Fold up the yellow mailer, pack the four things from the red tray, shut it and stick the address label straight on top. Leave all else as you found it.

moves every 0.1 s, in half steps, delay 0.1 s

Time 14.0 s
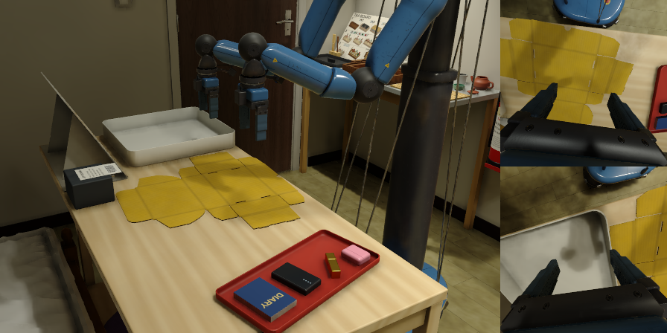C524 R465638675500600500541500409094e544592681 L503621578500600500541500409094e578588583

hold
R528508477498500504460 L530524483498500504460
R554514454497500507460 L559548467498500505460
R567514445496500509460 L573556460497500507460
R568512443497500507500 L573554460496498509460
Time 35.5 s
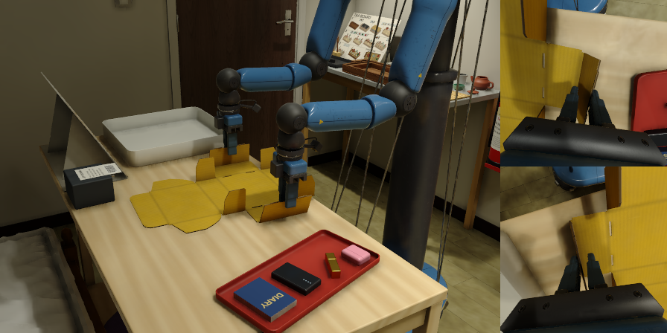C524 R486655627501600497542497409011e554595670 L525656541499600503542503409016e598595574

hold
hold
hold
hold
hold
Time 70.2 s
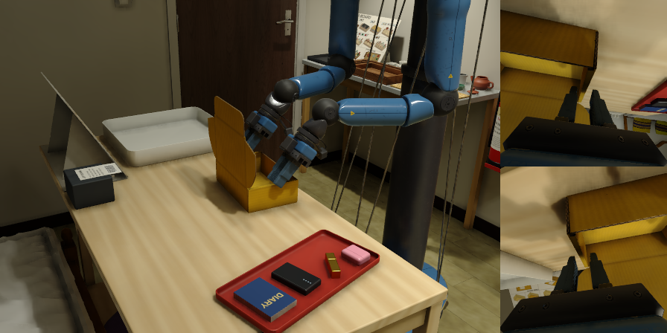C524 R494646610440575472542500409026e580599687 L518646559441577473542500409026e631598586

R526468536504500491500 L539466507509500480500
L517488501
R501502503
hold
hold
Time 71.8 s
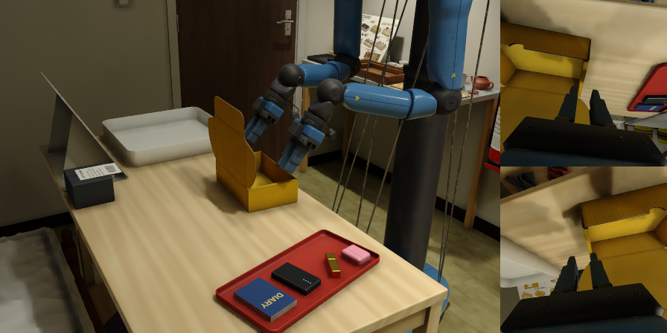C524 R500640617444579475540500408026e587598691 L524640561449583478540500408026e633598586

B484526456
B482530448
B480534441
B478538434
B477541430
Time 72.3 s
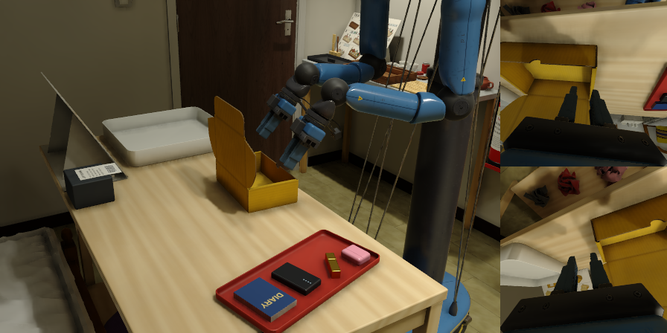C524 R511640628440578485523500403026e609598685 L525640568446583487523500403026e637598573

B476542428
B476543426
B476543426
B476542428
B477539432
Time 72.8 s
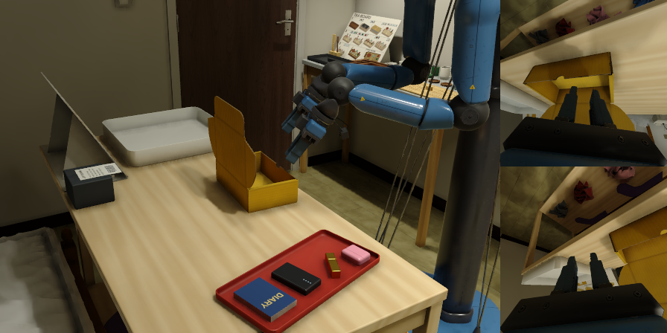C524 R532640640438578502496500400026e642598669 L529640579444583502496500400026e637598553

B479536437
B481533443
B483528450
B486523459
B489518469
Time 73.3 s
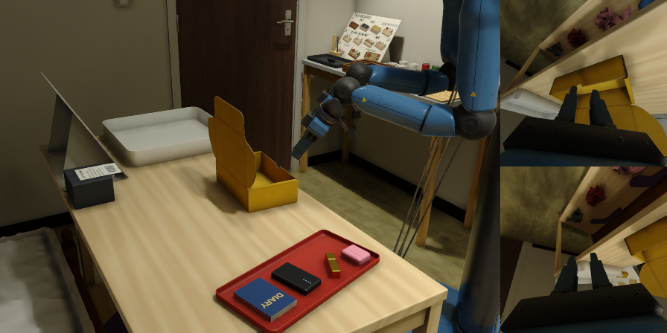C524 R551640646440578517473500404026e665598649 L534640587446583515473500404026e634598537

B492512479
B496506489
hold
L499500503
hold
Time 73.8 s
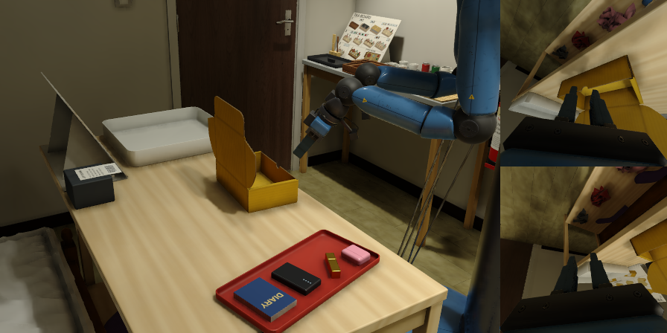C524 R557640647442578521466500406026e671598641 L536640589447583519466500406026e632598533

hold
hold
L492500456497504497540
L483502414494508496540
L480504399493510494540
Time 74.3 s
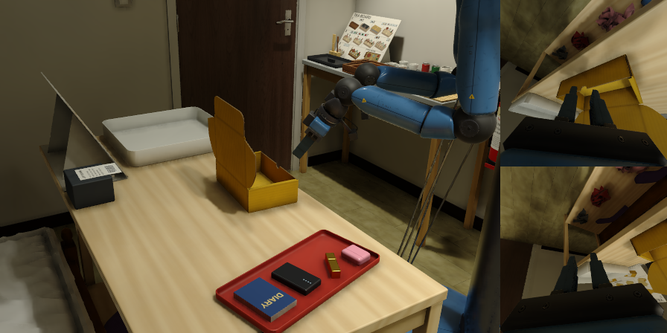C524 R557640647442578521466500406026e670598641 L535640586448584519465499406026e633598533

L482504398493510494540
L480504399493510494540
L480504399493510494540
L480504399491510493539
L480504399491510493500
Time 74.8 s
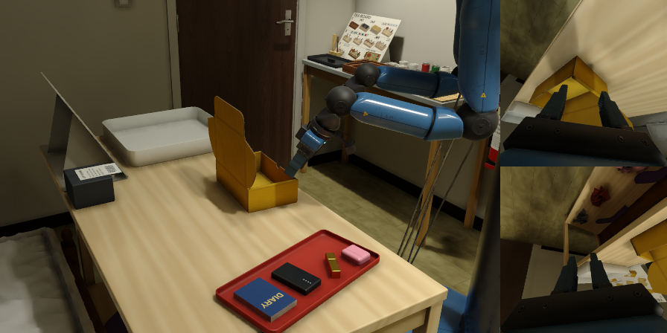C524 R557640647442578521466500406026e670598641 L529641558455587519456497410066e635598538

L479504397493508494500
L479504397493508494500
L480504399491510493500
L480504399491510493500
L482504398491510493500
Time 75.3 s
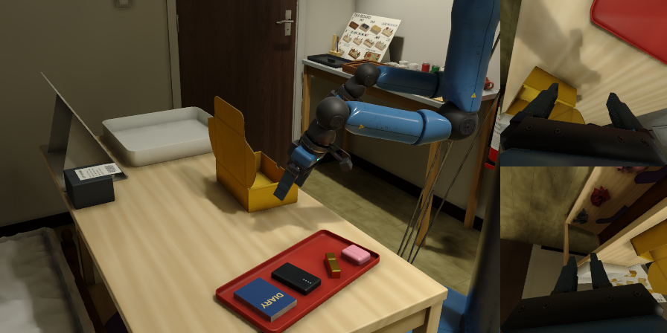C524 R557640647442578521466500406026e670598641 L524642530462591517447494415091e623599540

L482504398491510493500
L480502399493508494500
L480502399493508494500
L480504399491510493500
L480504399491510493500
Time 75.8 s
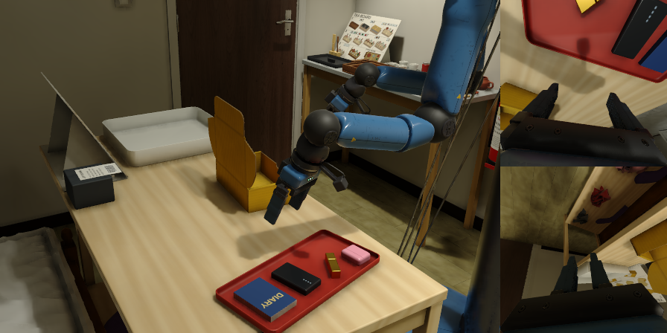C524 R557640647442578521466500406026e670598641 L519643502469594515439493421091e607597531

L480502399492508495500
L481502401493508494500
L481502401493510494500
L481506401492510495500
L482522404493506494500
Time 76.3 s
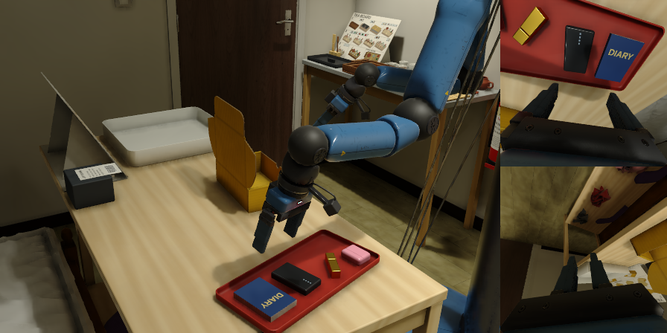C524 R557640647442578521466500406026e670598641 L513644475476596512432492428091e591590516

L484536416497504497500
L490534448497502499500
L497522480
L499510496
L501502502
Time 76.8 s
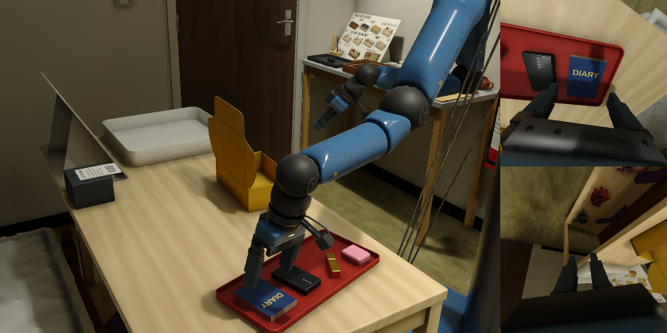C524 R556640647442579521466500406026e670598641 L510652457480597510428492431091e581580503

hold
hold
hold
hold
L498500501
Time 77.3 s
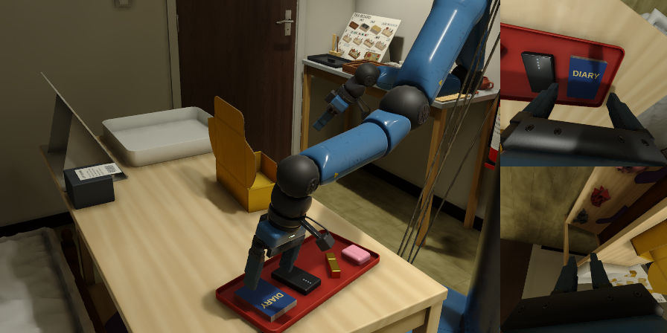C524 R557640647442578521466500406026e670598642 L510652457480597509429492431091e581580503

hold
L498498501
hold
hold
L500500500
L500516500
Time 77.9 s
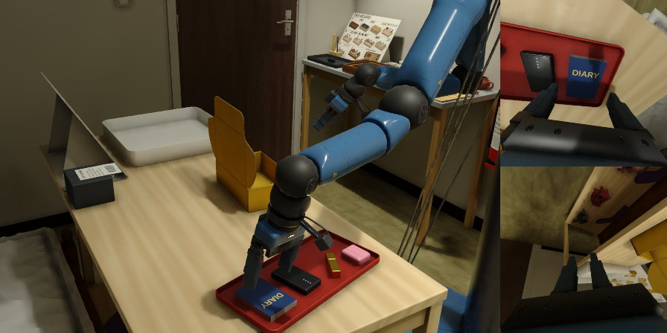C524 R556640647442578521466500406026e670598641 L509652457479597509429492431091e581580503

L498544501
L499558503
L498552501
L497534499
L500514500
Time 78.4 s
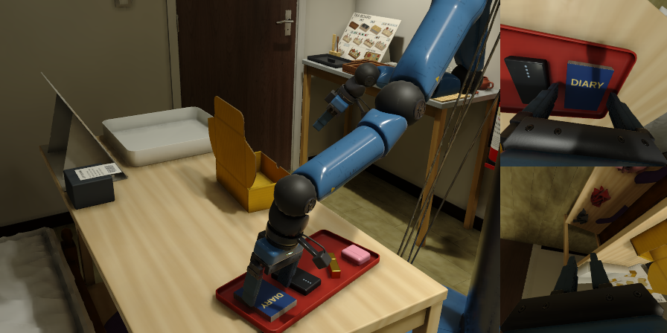C524 R556640647442578521466500406026e670598641 L509663457480597509429492431091e577576500

hold
hold
L501500502500500500460
L500500500500500500460
L500500500500500500460
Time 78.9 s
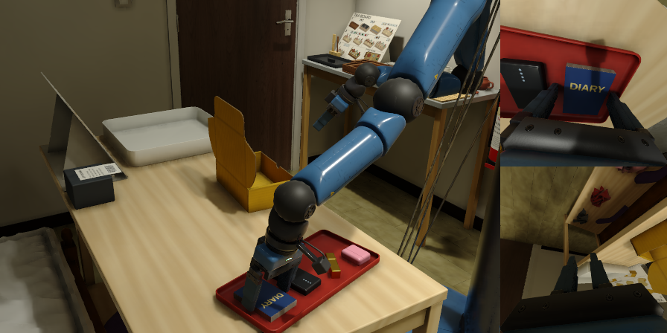C524 R557640647442578521466500406026e670598641 L509665457479597509429492430091e576575500

hold
L502500499500500500460
L502500499500500500460
L500500500500500500490
L500500500500500500490
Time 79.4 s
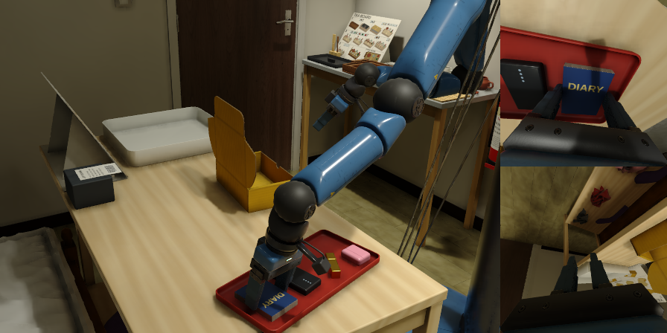C524 R557640647442578521466500406026e670598641 L509665457479597509429491431075e576575500

L500500500500500500490
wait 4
L500466500
L501432504
L508418523500496500500
L517424547500490500500
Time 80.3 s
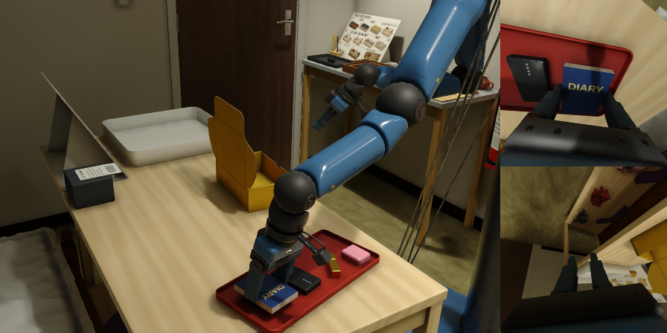C524 R556640647442579521466500406026e670598642 L509658457479597509429491430075e579579502

L528450575500482500500
L533478596500476500500
L536492604502474499500
L536494604502474499500
L536492604500474500500
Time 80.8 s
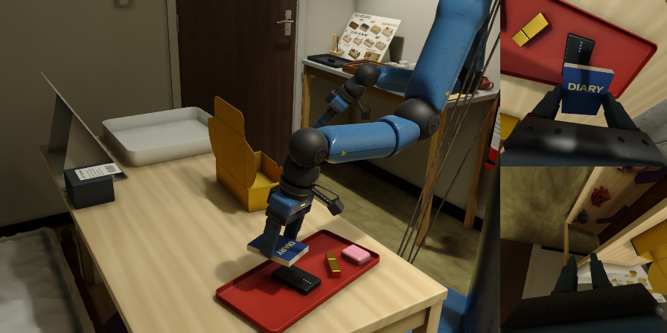C524 R557640647442579521466500406026e670598642 L516646478478597505442491419075e595592520

L536492604500474500500
L534492605502474499500
L530494606502474499500
L523494609503472501500
L516494607501472502500
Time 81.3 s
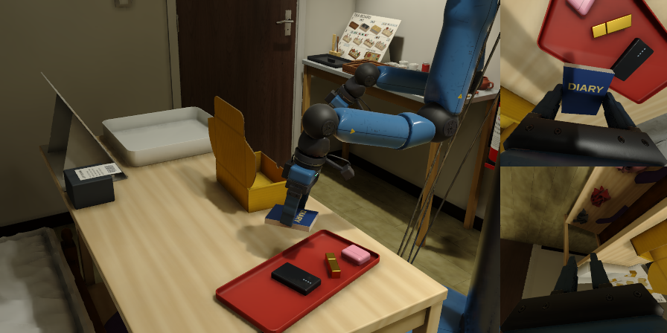C524 R557640647442578521466500406026e670598642 L526644506478597499464491407075e612598536

L507494606500474500500
L497494608502472499500
L484496608502472499500
L475496607502474499500
L466496604502474499500
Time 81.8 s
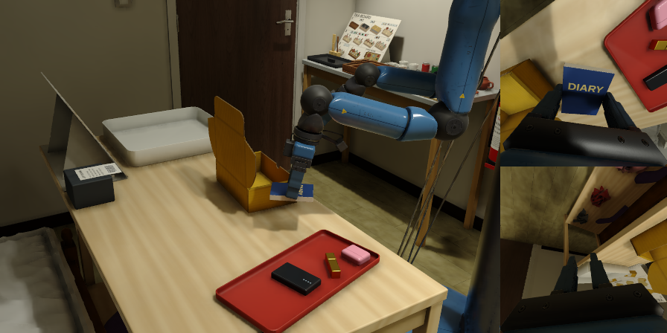C524 R557640647442578521466500406026e670598642 L526643536478597493490491401075e618598539

L456496601503474501500
L452496601501474502500
L451498599500474500500
L451496599502474499500
L450496597502474499500
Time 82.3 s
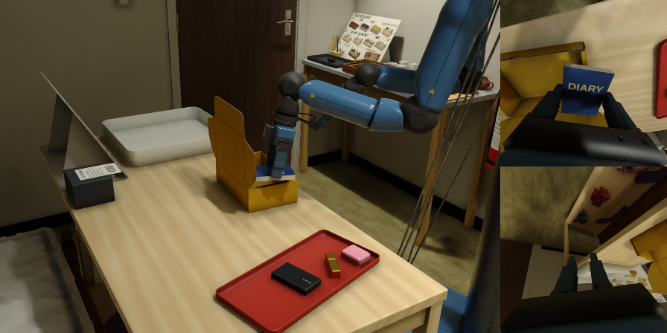C524 R556640647442578521466500406026e670598642 L515642564481597488516491402075e602596546

L449496598500474500500
L452500594501476502500
L458526582503480501500
L468556563503484501500
L483582534503490501500
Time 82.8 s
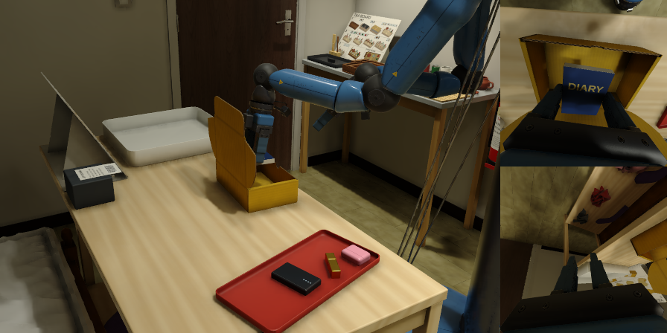C524 R556640647442579521466500406026e670598642 L502645589484597484538491408075e582586561

L495594510
L501574497
L501544497
L501520497
hold
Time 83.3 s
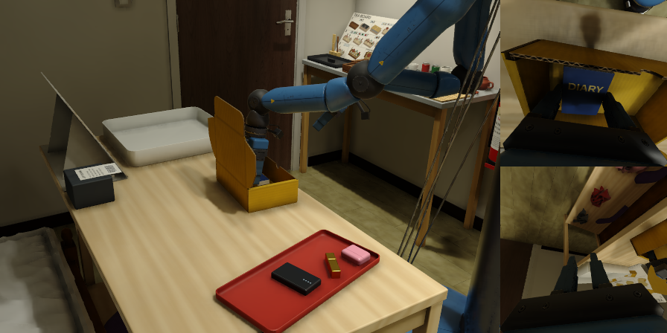C524 R556640647442579521466500406026e670598642 L500664594485597484542492410075e574580566

hold
hold
hold
L499500498500500500513
hold
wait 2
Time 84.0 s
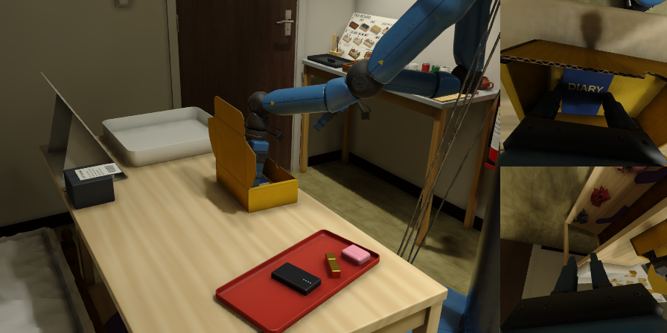C524 R557640647442578521466500406026e670598641 L500665594484597484542492410076e574580566

hold
hold
L500474500
L501428502
L505404492500504500492
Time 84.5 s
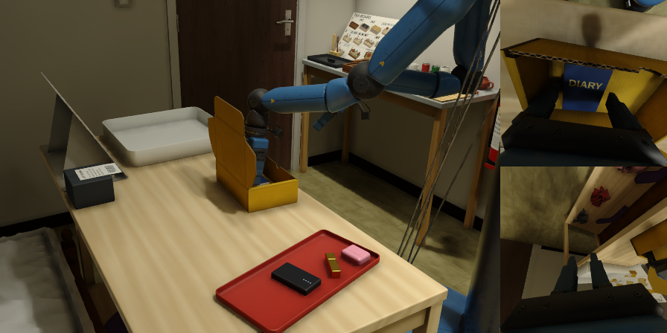C524 R556640647442579521466500406026e670598641 L499661594484597484542492410088e575581566

L513404472500508500500
L524430444499516498500
L534466419501524497500
L539492403502530499500
L540500396502532499500
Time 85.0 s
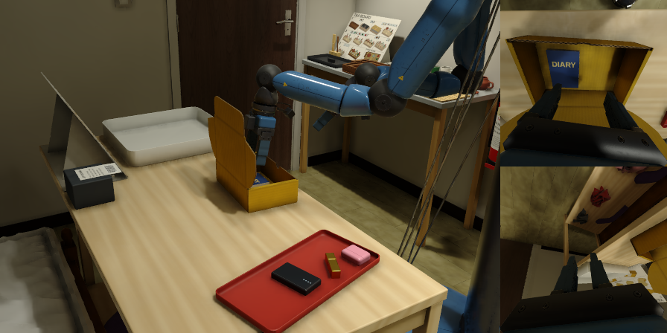C524 R556640647442579520466500406026e670598641 L505643580482598488528493404080e586589556

L543502397502532499500
L544502399500530500500
L541502398500530500500
L537500399501532497500
L535500398501532497500
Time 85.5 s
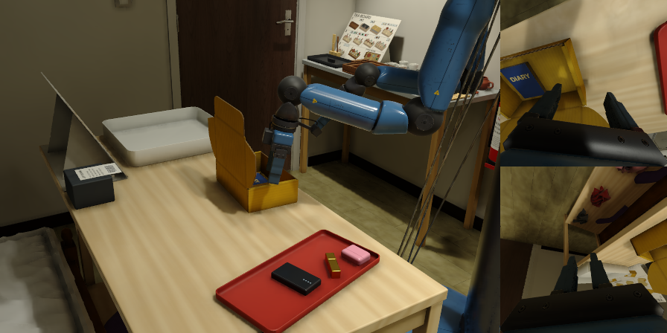C524 R557640647442578521466500406026e670598641 L517643552480598496498495400080e605597543

L530502395500530500500
L525504395500530500500
L521504394502532499500
L516504394502532499500
L511504391500532500500
